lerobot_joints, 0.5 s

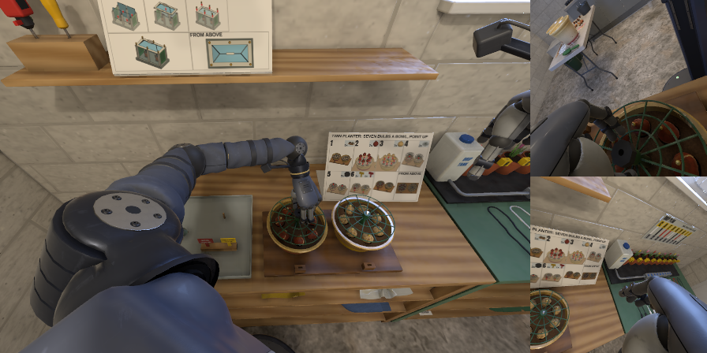R joints 98 20 -70 97 -116 102 -111, 553 -27 538, 0 0 -100, 100 0 0, 96, tips 15 -12 123, 21 106 124, 4 106 125, -13 107 122, -28 104 102. L joints 48 48 -60 82 101 -82 -92, 472 239 170, 0 0 -100, 43 90 0, 44, tips 15 -17 124, 24 -76 125, 6 -76 125, -10 -41 62, -21 -39 57. Torso joints 924. Base. Head 43 47. Camera 108 54 775, 49 46 -74, 68 -73 0
{"right_j1.pos": 98.0, "right_j2.pos": 20.2, "right_j3.pos": -69.6, "right_j4.pos": 97.2, "right_j5.pos": -116.2, "right_j6.pos": 101.8, "right_j7.pos": -110.7, "right_grip.pos": 100, "right_thumb_x.pos": 15.0, "right_thumb_y.pos": -12.0, "right_thumb_z.pos": 123.1, "right_index_x.pos": 21.1, "right_index_y.pos": 105.6, "right_index_z.pos": 124.2, "right_middle_x.pos": 4.0, "right_middle_y.pos": 106.2, "right_middle_z.pos": 125.3, "right_ring_x.pos": -12.5, "right_ring_y.pos": 106.7, "right_ring_z.pos": 121.6, "right_little_x.pos": -28.1, "right_little_y.pos": 104.4, "right_little_z.pos": 102.2, "left_j1.pos": 47.9, "left_j2.pos": 47.6, "left_j3.pos": -60.3, "left_j4.pos": 81.8, "left_j5.pos": 100.8, "left_j6.pos": -82.1, "left_j7.pos": -91.8, "left_grip.pos": 46, "left_thumb_x.pos": 14.6, "left_thumb_y.pos": -16.7, "left_thumb_z.pos": 124.1, "left_index_x.pos": 23.6, "left_index_y.pos": -76.0, "left_index_z.pos": 125.3, "left_middle_x.pos": 6.2, "left_middle_y.pos": -76.4, "left_middle_z.pos": 125.2, "left_ring_x.pos": -10.1, "left_ring_y.pos": -41.1, "left_ring_z.pos": 62.2, "left_little_x.pos": -21.4, "left_little_y.pos": -38.8, "left_little_z.pos": 57.3, "t1.pos": 923.9, "forward.pos": 0.0, "left.pos": 0.0, "turn_left.pos": 0.0, "pan.pos": 43.1, "tilt.pos": 47.3}

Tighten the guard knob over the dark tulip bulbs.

{"right_j1.pos": 98.0, "right_j2.pos": 20.2, "right_j3.pos": -69.6, "right_j4.pos": 97.2, "right_j5.pos": -116.2, "right_j6.pos": 101.8, "right_j7.pos": -110.7, "right_grip.pos": 100, "right_thumb_x.pos": 14.9, "right_thumb_y.pos": -11.9, "right_thumb_z.pos": 123.1, "right_index_x.pos": 21.1, "right_index_y.pos": 105.6, "right_index_z.pos": 124.3, "right_middle_x.pos": 3.9, "right_middle_y.pos": 106.2, "right_middle_z.pos": 125.3, "right_ring_x.pos": -12.6, "right_ring_y.pos": 106.7, "right_ring_z.pos": 121.6, "right_little_x.pos": -28.2, "right_little_y.pos": 104.3, "right_little_z.pos": 102.2, "left_j1.pos": 47.9, "left_j2.pos": 47.4, "left_j3.pos": -60.3, "left_j4.pos": 81.4, "left_j5.pos": 100.8, "left_j6.pos": -82.1, "left_j7.pos": -92.1, "left_grip.pos": 37, "left_thumb_x.pos": 14.7, "left_thumb_y.pos": -21.7, "left_thumb_z.pos": 124.1, "left_index_x.pos": 23.6, "left_index_y.pos": -71.0, "left_index_z.pos": 125.3, "left_middle_x.pos": 6.3, "left_middle_y.pos": -71.5, "left_middle_z.pos": 125.2, "left_ring_x.pos": -10.0, "left_ring_y.pos": -40.5, "left_ring_z.pos": 65.4, "left_little_x.pos": -20.6, "left_little_y.pos": -38.6, "left_little_z.pos": 59.4, "t1.pos": 923.9, "forward.pos": -0.1, "left.pos": 0.0, "turn_left.pos": 0.0, "pan.pos": 43.1, "tilt.pos": 47.3}
